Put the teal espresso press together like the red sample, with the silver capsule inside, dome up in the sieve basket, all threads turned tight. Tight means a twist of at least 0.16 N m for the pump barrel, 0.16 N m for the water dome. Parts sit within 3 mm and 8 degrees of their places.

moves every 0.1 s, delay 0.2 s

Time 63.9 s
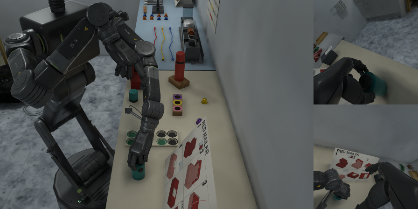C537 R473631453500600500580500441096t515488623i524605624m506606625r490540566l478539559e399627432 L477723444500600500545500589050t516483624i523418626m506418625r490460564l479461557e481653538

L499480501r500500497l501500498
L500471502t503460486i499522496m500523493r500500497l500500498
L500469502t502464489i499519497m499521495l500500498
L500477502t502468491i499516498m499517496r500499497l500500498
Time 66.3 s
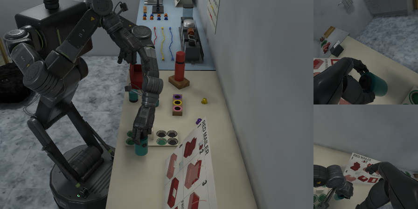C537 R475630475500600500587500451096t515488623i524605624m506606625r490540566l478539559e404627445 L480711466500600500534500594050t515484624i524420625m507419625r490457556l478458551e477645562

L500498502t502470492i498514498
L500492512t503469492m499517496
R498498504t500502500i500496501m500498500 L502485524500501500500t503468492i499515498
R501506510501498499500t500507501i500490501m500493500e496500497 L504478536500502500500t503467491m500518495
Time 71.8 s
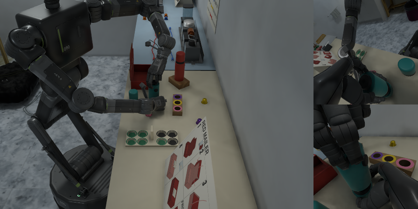C537 R492739563473564571593500536051t515515624i524581626m506581625r490540564l479539557e415684492 L492709565500600500549500587050t515484624i523420625m506419625r490457556l478458551e482637653

Rr500500497l500500498 L499500500
Rm499476493r500500497l500500498 L498502501
Rt504542486i498477495m500478493l500500498 L498503501
Rt503538489i498480496m500481495r500501497l500501498 L498504501501500500500
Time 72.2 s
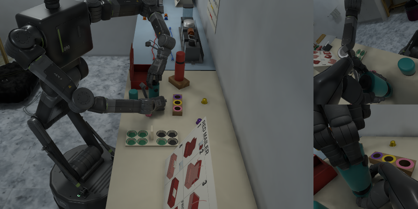C537 R492739563473564571593500536050t515514625i524580626m506579625r490540560l479539554e415684492 L493710565500600500549500587050t515484624i523420625m506419625r490457556l478458551e482638653

Rt503535490i498481496m500482495 L498504500501494500500
Rt502533491i499482497m500483496l500501499 L498503500500487500500t500470493
Rr499501499l500501499 L498502500500483500500
Rt502533492i499483497 L498502500500482500500
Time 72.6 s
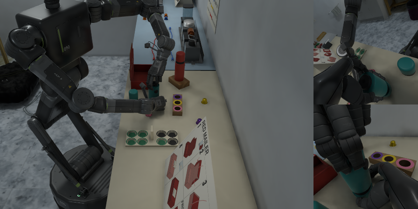C537 R492739563473564571593500536051t515514625i524580626m506579625r491541557l479540552e415684492 L492712565500600500541500591050t515484624i523420625m506419625r490457556l478458551e481638654

L498502500500482499500
Rt503534492i498482497r500502499l500501499 L498502500500482499500
L498503500500482500500t503471493i499513499
L499502500500483500500
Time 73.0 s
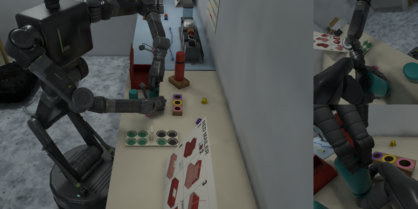C537 R492739563473564571593500536051t515514625i524580626m507579625r490542556l478541551e415684492 L492713565500600500516500599050t513484624i523420625m506419625r490457556l478458551e479637657

Rt503535491 L499501499500488500500e498497504
Rt502536490i498480496m499481495 Lt503469492i498514498m500517496
Rt502538489i498479496
Rt503540488i498478496m499479494
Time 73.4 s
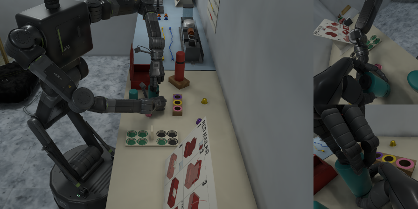C537 R492739563473564571593500536051t516514624i524581626m506580625r490543556l478542551e415684492 L492714565500600500499500600050t514484624i524420626m507419625r490457556l478458551e478636659

Rt503541487
L499500501500505500500t502481497i499508499m500510498
Rt503540488 L499500500500516500500t500497500i500501500m500502500
L500500500501527499500t499500500i500501500m500500501
Rt502538489i498479496m500480494 L500500499501538499500i500501500m500501500
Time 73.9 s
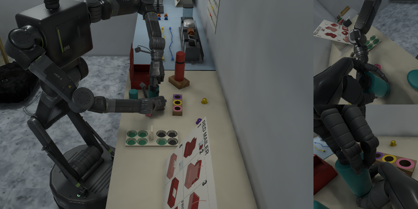C537 R492739563473564571593500536051t515514624i524581626m506579625r490543556l478542551e415684492 L492714565500600500509500600051t515485624i524419626m507419625r490457556l478458551e478637658

Rt502536490i498480496m500481495 L499500499500548500500t500494500m499503500r500503510l501503508
Rt502535490m500482495 L499499498500555501500t501483498i499508499m499508498r500502508l501502507
Rt502535491i499481497 L498499498500557501500t503472494i499515498m499513497r500500504l501501503
Rt502534491 L498499498500558501500t503465490i499519497m500517495r500500497l501499498
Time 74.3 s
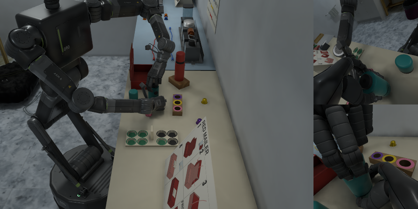C537 R492739563473564571593500535051t515514624i523580625m506579625r490543556l478542551e415684492 L492714565501600500566499575051t515485625i524418625m506419626r490460563l479461557e484640648

L498499499500558500500t503468491i499518497m500516496r500500497
L498498499500557500500t502472493i498516498m500514497r500500497l500500498
Ri498482497m500483496 L498498499501557500500t502476495i498513499m500512498r500499497l500500498
L498499499501557500500t502480496i499510499m500509498l500500498
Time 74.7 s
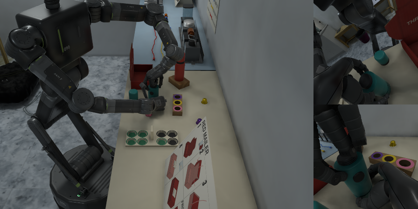C537 R492739563473564572594500535051t516514624i524580626m506579625r490543556l478542551e415684492 L492715565500600499600500502050t515484624i524419625m506419625r490459560l479460555e491642629

L498499499501557499500t501485497i500508499m500507498r500499497l500499498e505495464
Rt501533492 L498499500500557499500t501489499i500506500m500505499l500499498
L498499500500557500500t500490499m501504499r500499498e503487473
L498499500501557500500t501486498i499508499m501506499l500499499e503476474
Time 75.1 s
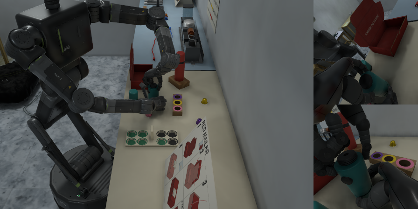C537 R492739563473564571594500535051t516514624i524580626m506579625r490543556l478542551e415684492 L492715565500600499570499429051t515485624i524418625m506419625r490458557l478459552e493641614

L498499500501558499500t501481497i499510499m500508498r499499499e502475478
L498499500500557500500t502478496i499511499m500510498
Rt501534491 L498499500500556500500t502477496i499511499
Rt501535490i498481496m500482495 L499499501500556500500
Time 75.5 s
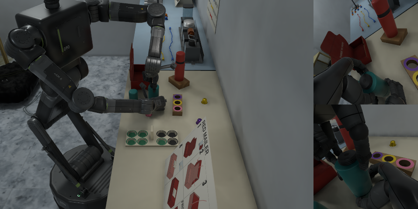C537 R492739563473564572594500535051t516514624i524580626m506579625r490543556l478542551e415683493 L492715565500600499495499400050t515485624i524419625m506420625r490457556l478458551e494632607

L499499501500556500500t502478496m500509498
Rt502537490i498480496m499481495 L499499501501557499500
L499499500500556499500t501480496i499510499m500508498
L498499500500553500500t500490499i499505500m500504499e498499539
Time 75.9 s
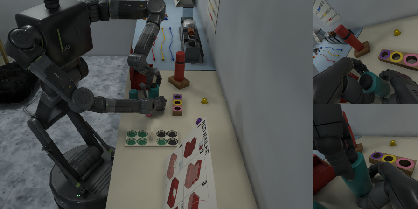C537 R492739563473564571594500535051t516514624i524581625m506579625r490543556l478542551e415683493 L492715565500600500424499435050t515485624i524419625m506420625r489457556l478458551e494627611

L499498500500547500500t499500500i500499500m500500501e495505546
L499498500500533499500t500501500m500499500e494507538
Re501497503 L499498500499515499500t500502500i500499500m500499500
L499499499499494500500t500502500i500498500m500498499e499510501
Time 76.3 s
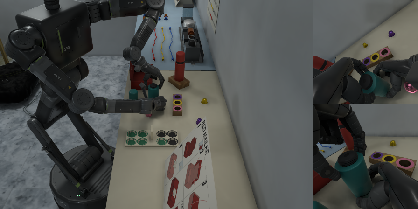C537 R492739563473565571594500535051t515514624i523580625m506579625r490543556l478542551e415684492 L491715565500600500400500496054t515486625i524417625m506418626r489457556l478458551e493627626

L500499498500474500500t500503500i500497500m500497500
L499501498500459500500t500504500i500497500m500497500r500501502l500501501
L499499499500451500500i500499500r500502506l501502505e504512467
L499499500500448500500r500501505l500501504
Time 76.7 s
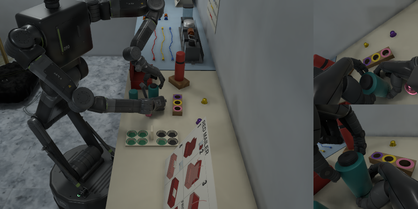C537 R492739563473564572593500536051t515514624i523580625m506579625r490543556l478542551e415683492 L492715565500600500405500467060t515490625i524414626m506415625r490458556l478459551e494632621

L499498499501447500500l501502503e502504473
Rt502536490i499481497m500482495 L499499500501446500500r500500502l501502503e501498475
L499498499500445500500l501501503e500495479
L499498499500446500500r500500502e500496488
